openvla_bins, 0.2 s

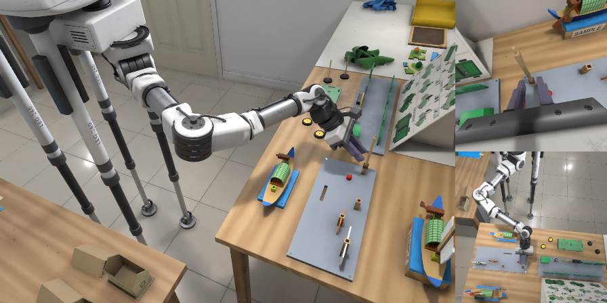R 388 7 910, 70 69 20, -45 64 -62, 24. Base. Camera 744, -8 -73 -68

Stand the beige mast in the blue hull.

137 133 127 128 128 128 56 128 128 128
